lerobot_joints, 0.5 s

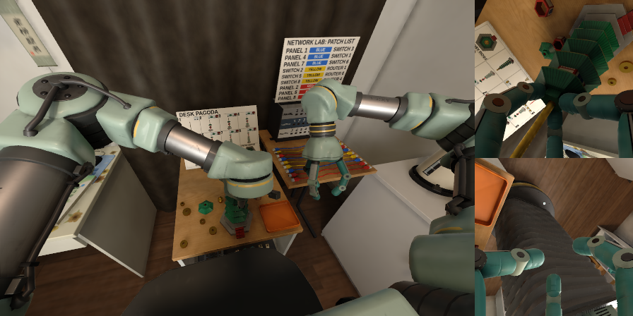R joints 111 60 -103 115 -105 135 7, 314 -313 260, -49 1 -87, -87 1 49, 40, tips 0 -20 133, 28 16 147, -28 16 147. L joints 109 -4 -101 119 -142 105 -91, 416 -98 221, 56 -4 -83, -83 5 -56, 20, tips 0 15 133, 18 -9 149, -18 -9 149. Torso joints 330. Base. Camera 107 -23 613, 73 -18 -66, -24 -97 0
{"right_j1.pos": 111.1, "right_j2.pos": 60.3, "right_j3.pos": -103.4, "right_j4.pos": 115.0, "right_j5.pos": -105.0, "right_j6.pos": 135.3, "right_j7.pos": 7.0, "right_grip.pos": 28, "right_thumb_x.pos": 0.0, "right_thumb_y.pos": -19.9, "right_thumb_z.pos": 133.5, "right_index_x.pos": 28.0, "right_index_y.pos": 15.7, "right_index_z.pos": 146.6, "right_middle_x.pos": -27.8, "right_middle_y.pos": 15.7, "right_middle_z.pos": 146.7, "left_j1.pos": 109.1, "left_j2.pos": -4.4, "left_j3.pos": -101.1, "left_j4.pos": 118.7, "left_j5.pos": -142.2, "left_j6.pos": 104.6, "left_j7.pos": -91.0, "left_grip.pos": 14, "left_thumb_x.pos": 0.0, "left_thumb_y.pos": 14.6, "left_thumb_z.pos": 132.9, "left_index_x.pos": 18.0, "left_index_y.pos": -8.5, "left_index_z.pos": 148.8, "left_middle_x.pos": -17.7, "left_middle_y.pos": -8.6, "left_middle_z.pos": 148.8, "t1.pos": 330.0, "forward.pos": 0.0, "left.pos": 0.0, "turn_left.pos": 0.0}

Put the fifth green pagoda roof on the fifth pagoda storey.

{"right_j1.pos": 111.1, "right_j2.pos": 60.3, "right_j3.pos": -103.5, "right_j4.pos": 115.0, "right_j5.pos": -105.0, "right_j6.pos": 135.3, "right_j7.pos": 7.0, "right_grip.pos": 28, "right_thumb_x.pos": 0.0, "right_thumb_y.pos": -20.0, "right_thumb_z.pos": 133.6, "right_index_x.pos": 28.0, "right_index_y.pos": 15.9, "right_index_z.pos": 146.6, "right_middle_x.pos": -27.2, "right_middle_y.pos": 15.9, "right_middle_z.pos": 147.1, "left_j1.pos": 109.0, "left_j2.pos": -4.4, "left_j3.pos": -101.1, "left_j4.pos": 118.6, "left_j5.pos": -142.1, "left_j6.pos": 104.6, "left_j7.pos": -91.0, "left_grip.pos": 21, "left_thumb_x.pos": 0.0, "left_thumb_y.pos": 13.5, "left_thumb_z.pos": 132.5, "left_index_x.pos": 23.6, "left_index_y.pos": -11.6, "left_index_z.pos": 148.7, "left_middle_x.pos": -23.3, "left_middle_y.pos": -11.6, "left_middle_z.pos": 148.8, "t1.pos": 330.0, "forward.pos": 0.1, "left.pos": 0.0, "turn_left.pos": 0.0}
